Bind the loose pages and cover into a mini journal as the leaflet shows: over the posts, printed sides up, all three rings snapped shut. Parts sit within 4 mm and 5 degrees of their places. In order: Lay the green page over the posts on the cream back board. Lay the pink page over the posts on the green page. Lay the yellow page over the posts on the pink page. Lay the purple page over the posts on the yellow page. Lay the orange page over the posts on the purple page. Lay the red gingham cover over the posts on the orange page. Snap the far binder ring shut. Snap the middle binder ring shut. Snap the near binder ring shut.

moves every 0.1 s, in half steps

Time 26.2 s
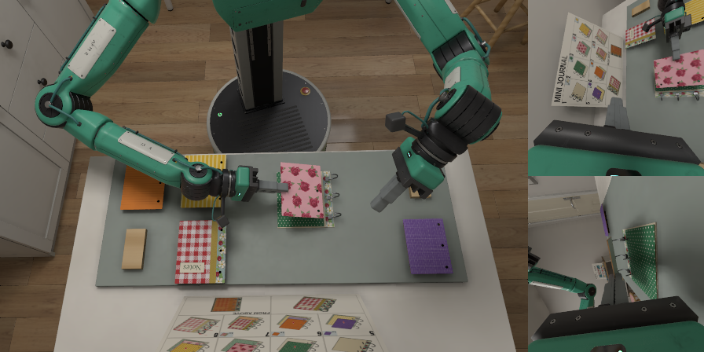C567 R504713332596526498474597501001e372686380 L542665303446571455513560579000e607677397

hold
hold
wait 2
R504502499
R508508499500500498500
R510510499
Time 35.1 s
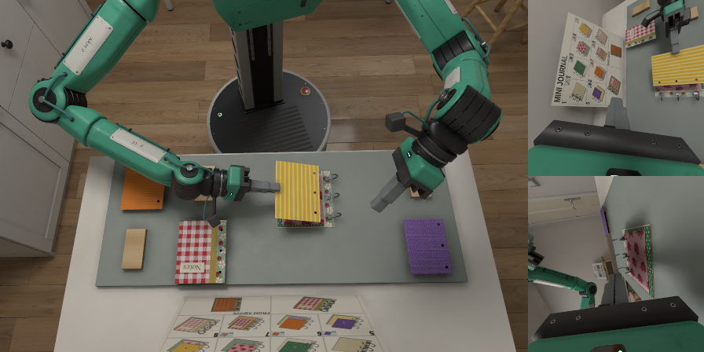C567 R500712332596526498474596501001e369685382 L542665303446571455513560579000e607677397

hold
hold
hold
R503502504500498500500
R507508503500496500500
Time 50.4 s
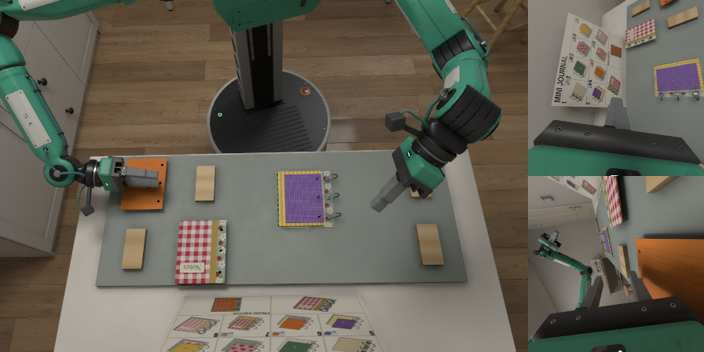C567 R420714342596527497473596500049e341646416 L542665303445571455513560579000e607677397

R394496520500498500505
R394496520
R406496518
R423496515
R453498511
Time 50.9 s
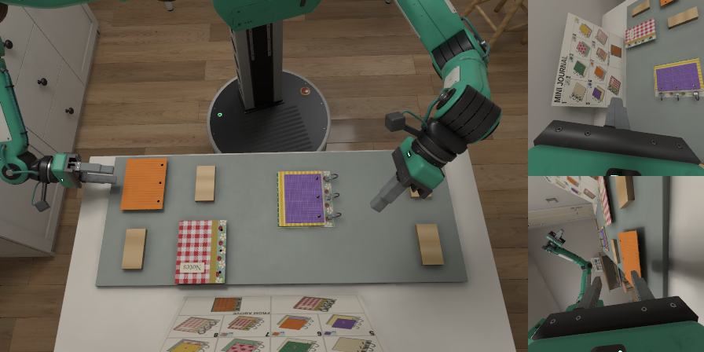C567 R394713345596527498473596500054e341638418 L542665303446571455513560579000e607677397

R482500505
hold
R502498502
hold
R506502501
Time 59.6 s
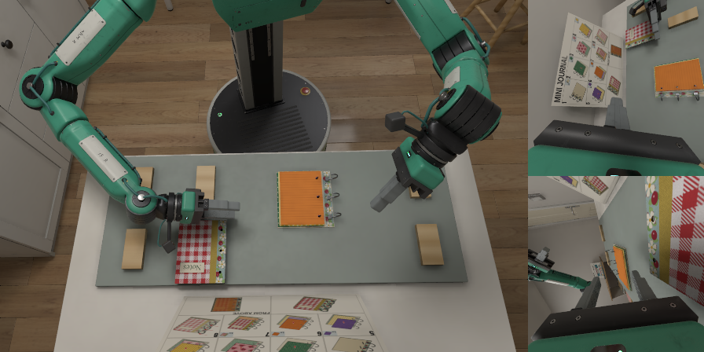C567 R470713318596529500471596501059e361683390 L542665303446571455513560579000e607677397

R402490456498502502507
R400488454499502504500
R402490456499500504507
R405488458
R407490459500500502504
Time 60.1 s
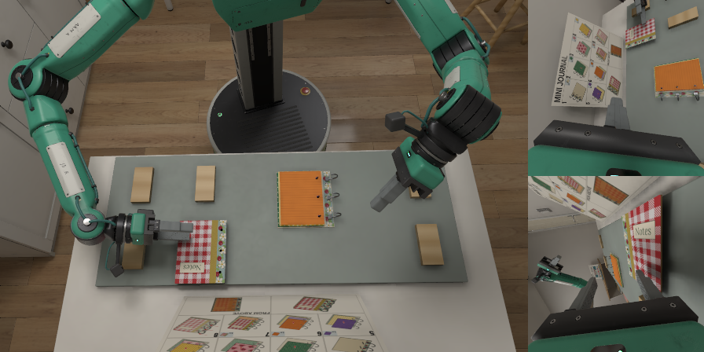C567 R444711305595531499469595500073e358677391 L542665303446571455513560579000e607677397

R422490465501500504500
R444492476
R474496490
R493498497
hold
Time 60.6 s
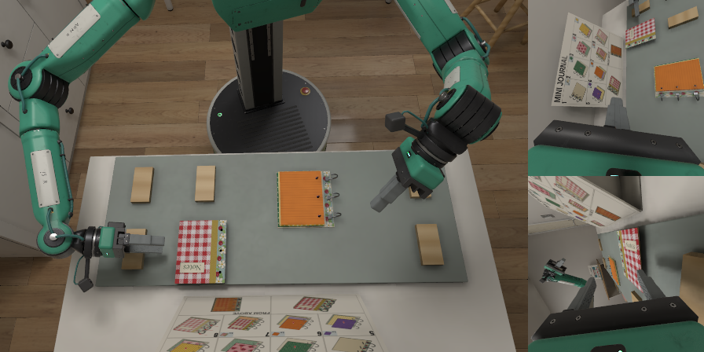C567 R431710298595533499467595501077e360677389 L542665303446571455513560579000e607677397

hold
R512510502498502500500
R521524503
R529530504
R529530502500502500500
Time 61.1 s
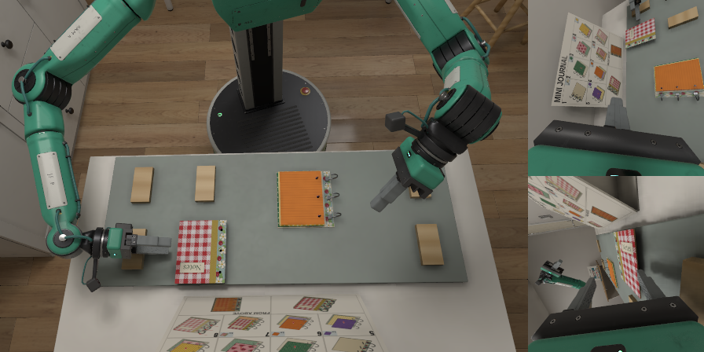C567 R434714298594533498467595500077e361679389 L542665303446571455513560579000e607677397

R527524502
R520514501
R520506501
R525502502
R523500503
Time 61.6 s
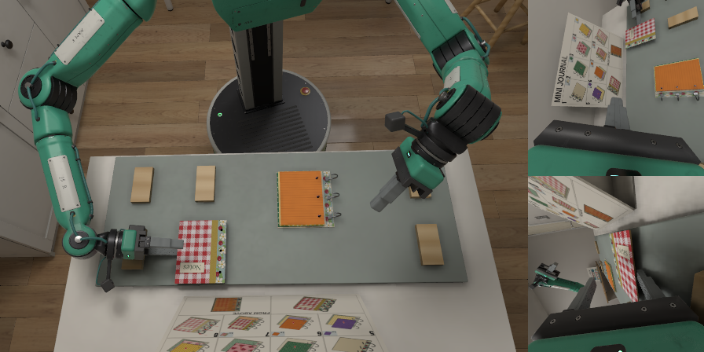C567 R439719298594533498467595500076e363682387 L542665303446571455513560579000e607677397

R518500501
hold
hold
R505500503500500500460
R505500503500500500460
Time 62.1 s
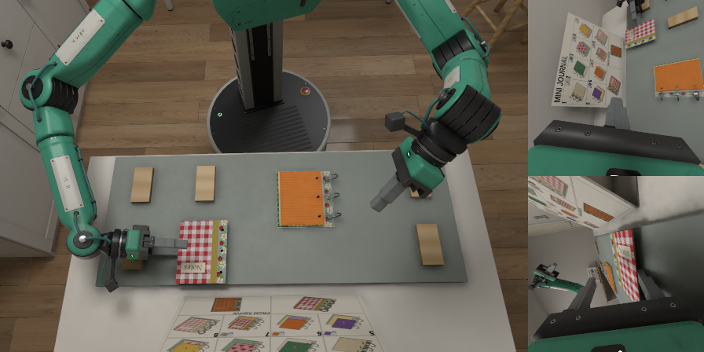C567 R442719298594533498467594501073e363682387 L542665303446571455513560579000e607677397

R505498503500500498460
R500496502498500498460
R500496502498500500467
R500496502500500500500
hold
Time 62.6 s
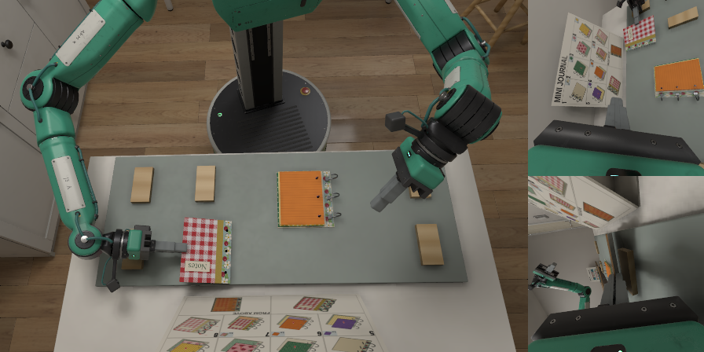C567 R442719298594533498467594500001e363682387 L542665303446571455513560579000e607677397

hold
hold
hold
R500482502
R507466505
R531460520
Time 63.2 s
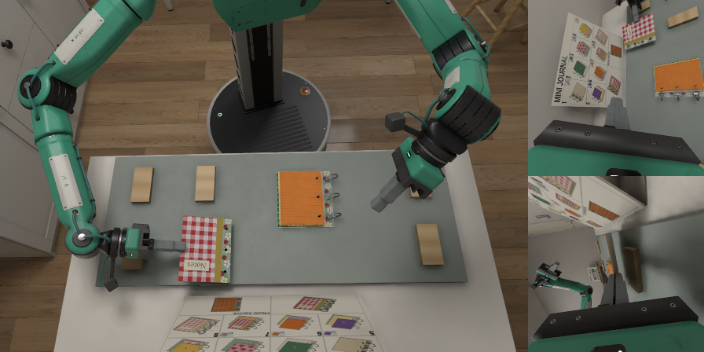C567 R443715299594533498467594500001e363681387 L542665303446571455513560579000e607677397

R560466534500500498500
R577476545499500496500
R586484548499500496500
R588492550
R589496552499500496500e507506493
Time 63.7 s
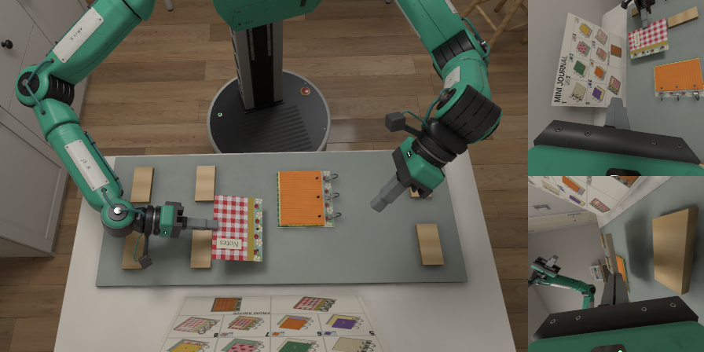C567 R464711311595530498470595500001e361681389 L542665303446571455513560579000e607677397

R589496552e511508490
R588494550499500496500
R591496551
R589498552499500496500
R586498550
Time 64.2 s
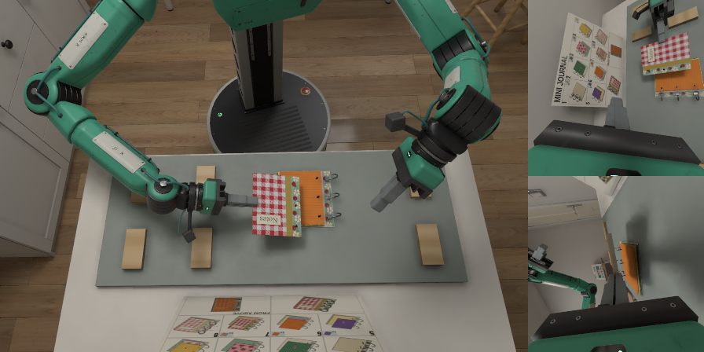C567 R488710324596527497473596500001e365684387 L542665303446571455513560579000e607677397

R584500548502500498500
R569504540500500498500
R549508529500500498500
R525506517
hold
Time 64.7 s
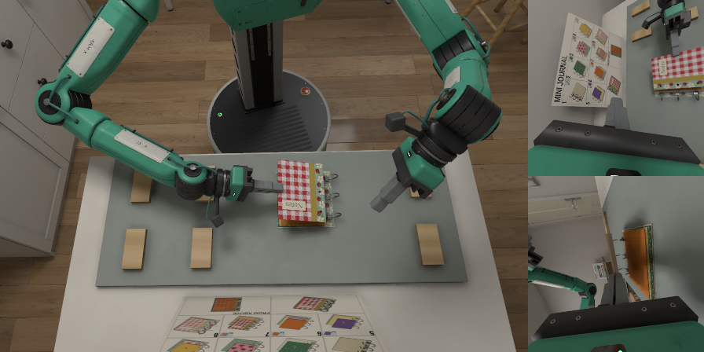C567 R501712332597526497474597501001e370687383 L542665303446571455513560579000e607677397

R500498502
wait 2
R502502502
R502506500
R502508500
R502506500500500498500
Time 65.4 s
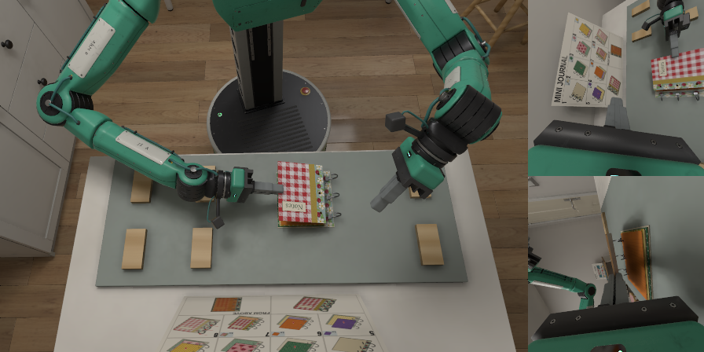C567 R501714331597526498474597501001e370688383 L542665303446571455513560579000e607677397

R502506502
R502506502
R502506502
R500506502
R500506502
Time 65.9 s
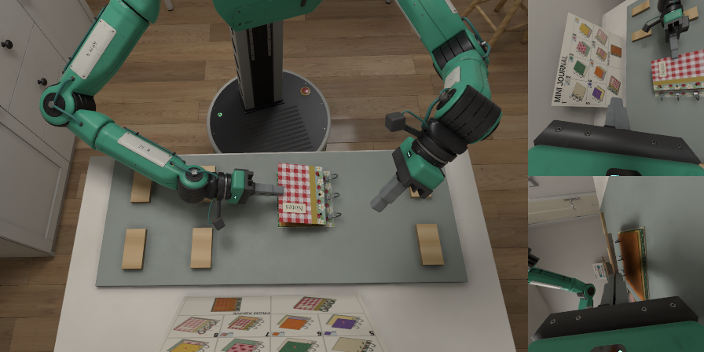C567 R501716331597525498475597501001e371690383 L542665303446571455513560579000e607677397

R503506504
R503506504
R500504502
hold
hold
hold
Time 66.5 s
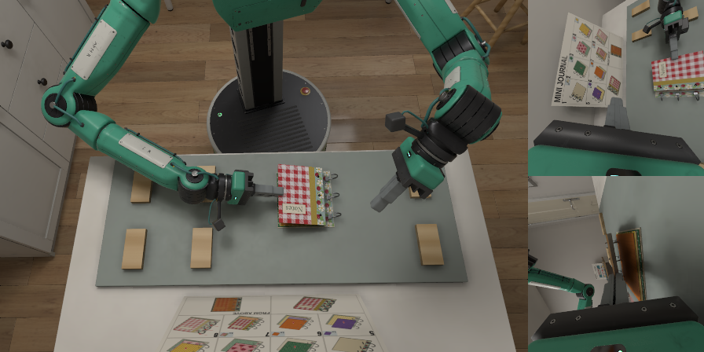C567 R501717331597525497475597501001e371691383 L542665303446571455513560579000e607677397

R503498504500498500521
hold
R500498502500500500500
R500498502
R503498504500500500509
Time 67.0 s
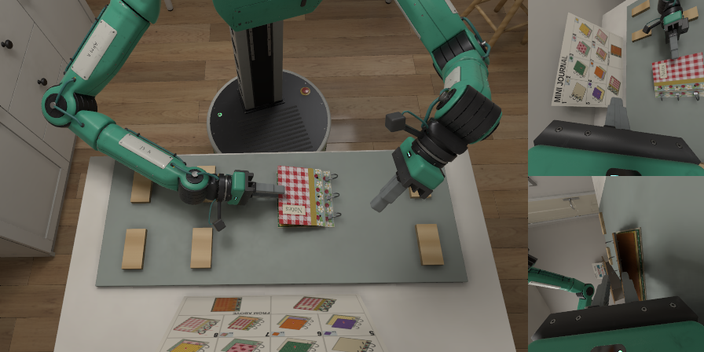C567 R501717331597525498475597501022e371691383 L542665303446571455513560579000e607677397

R507498503
R506498501500500500509
hold
hold
hold
R494498503
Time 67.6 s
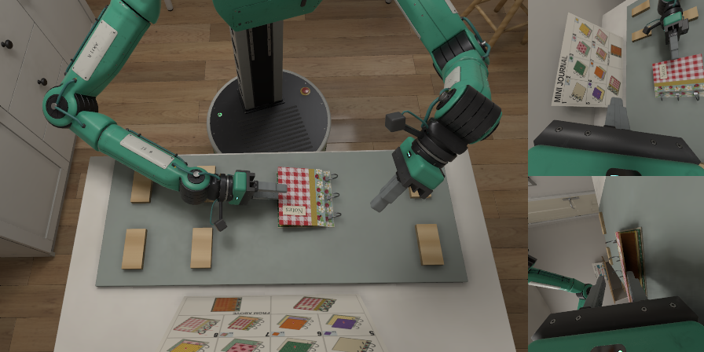C567 R502718331597525498475597501040e372691383 L542665303446571455513560579000e607677397

R484496504
R474490504498500502500
R468482503497502507500
R480480501494504513504
R506484499493506519500
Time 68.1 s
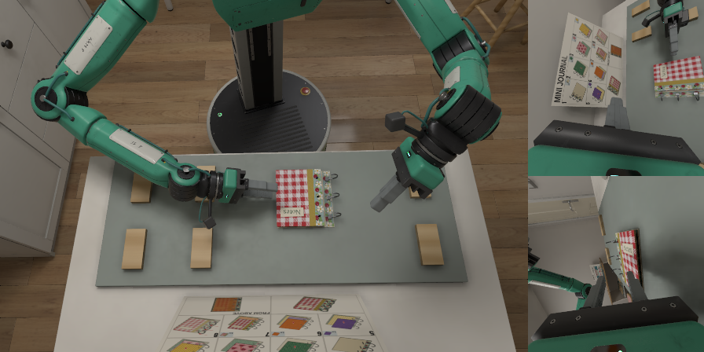C567 R496715331595530496470595499042e367686384 L542665303446571455513560579000e607677397

R528488496489508524506
R533492493486510528500
R531494493484512531503
R529494494484512531500
R529496494484512531504e543454449
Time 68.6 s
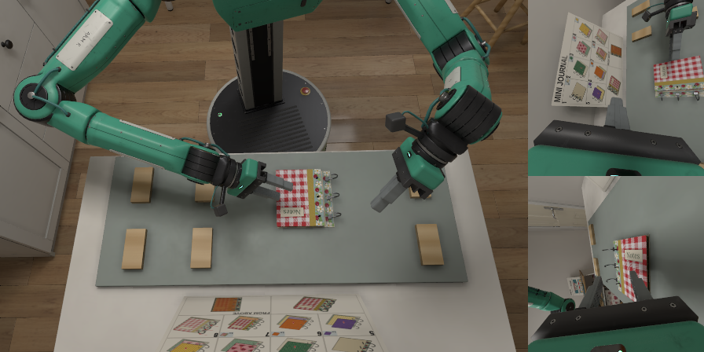C567 R504713329585550483448585492051e372668372 L542665303446571455513560579000e607677397

R531498491485514533500e546480455
R531500489485514533503e552498458
R531500489484514531500
R531500491484514531504
R529500492484514531500
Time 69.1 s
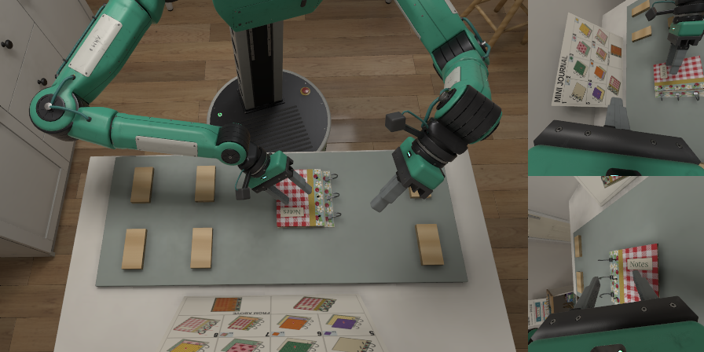C567 R512714327564568465425565489062e386666361 L542665303446571455513560579000e607677397

R529500492484512531503
R529500492485512533500
R529500492485512533503e585486459
R529500492484514531500e589484462
R529498494484514531504e590484466
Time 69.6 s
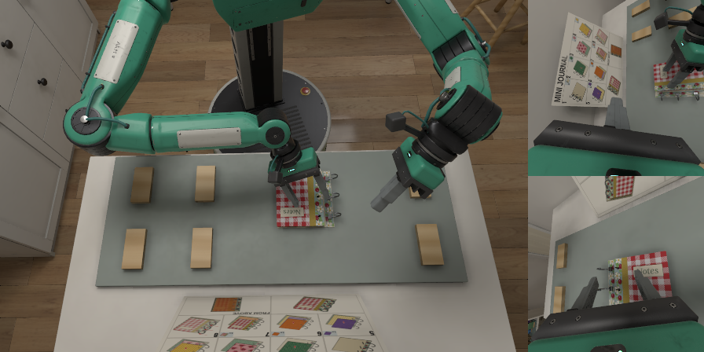C567 R520714324538576448409539491068e407664351 L542665303445571455513560579000e607677397

R527498494484512531500e593486472
R527496494484512531503e592484476
R527496494483512533500
R527496494485512533503
R527496494484512531500
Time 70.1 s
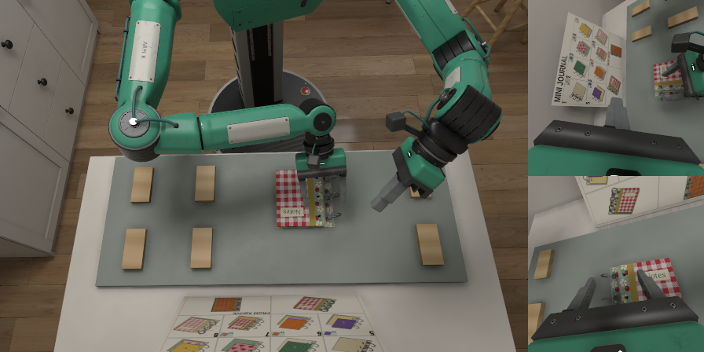C567 R527714322509574434401510498078e432660346 L542665303445571455513560579000e607677397

R519496495487510524500
R510496499
R500496502498502502500
R496498503
L498498502
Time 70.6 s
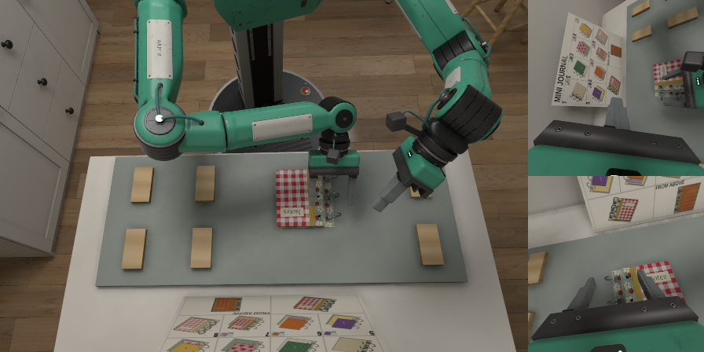C567 R530714321498571429400500502078e441658346 L542665303445571455513560579000e607677397

hold
hold
hold
hold
R503516493
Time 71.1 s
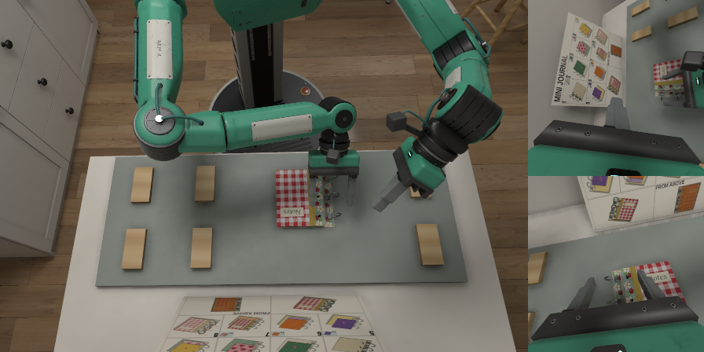C567 R530714321498571429400500502078e441659346 L542665303445571455513560579000e607677397

R508532485
R508536483
R502532486500498498492
R493518493
R484504498498500500500
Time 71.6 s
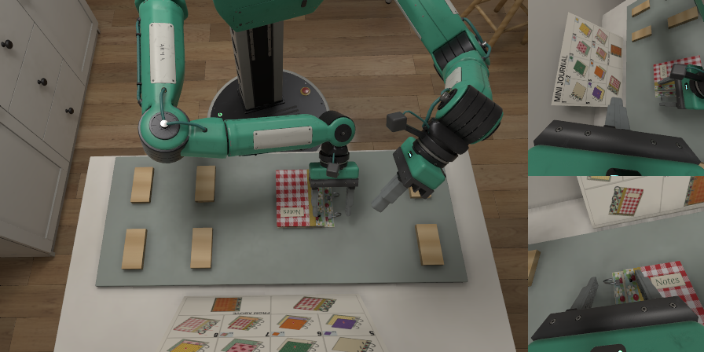C567 R531722317499571429400500502070e442663346 L542665303445571455513560579000e607677397

hold
R496498503500500500500
hold
R498498502500500500460
R498498502500500500460
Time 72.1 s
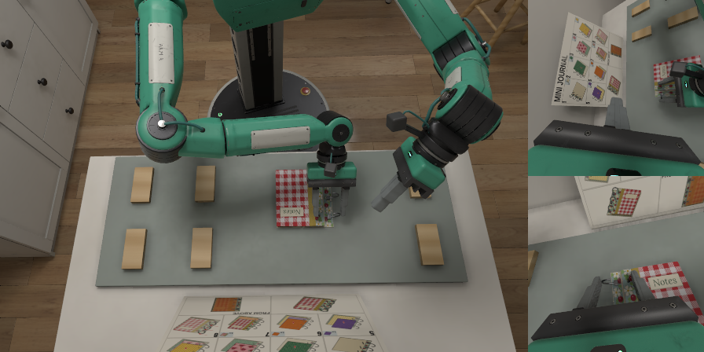C567 R530722317499571429400500502055e441663346 L543665303445571455513560579000e607677397

R498498502500500500471
hold
hold
hold
hold
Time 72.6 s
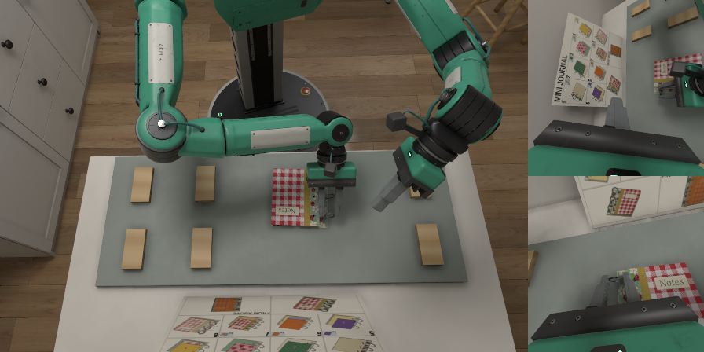C567 R530722317499571429400500502026e440663346 L542665303445571455513560579000e607677397

hold
hold
hold
hold
hold
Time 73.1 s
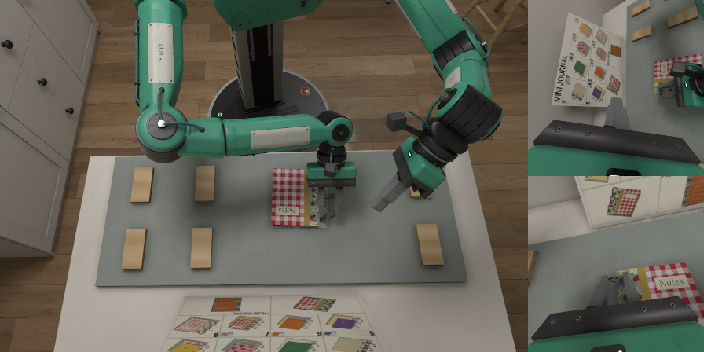C567 R530722317499571429400500502026e441663346 L542665303445571455513560579000e607677397

hold
hold
R500498502500500500540
R500498502500500500540
R498498502500500500540
R498498502500500500524
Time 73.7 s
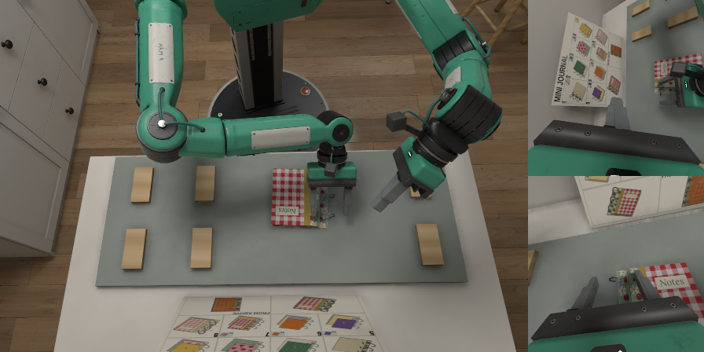C567 R530722317499571429400500502076e441663346 L542665303445571455513560579000e607677397

hold
hold
R498500500
R488510498500504500500
R475522494500510500488e492508501
R473518494500510500500
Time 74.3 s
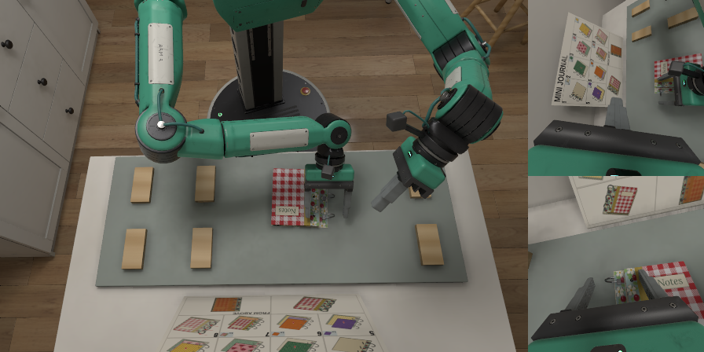C567 R527724316496571430400500505079e440664346 L542665303445571455513560579000e607677397

R478506499
R486500502
hold
hold
R498498502500500500460
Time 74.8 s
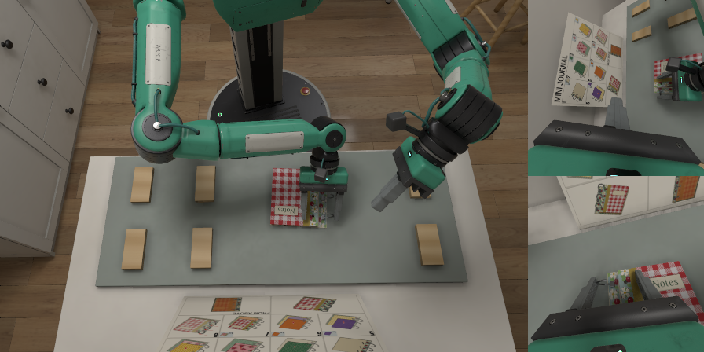C567 R524726316495571430400500507070e438664346 L542665303445571455513560579000e607677397

R498498502500500500460
R498498502500500500462
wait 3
R500500502500500500492
hold
hold
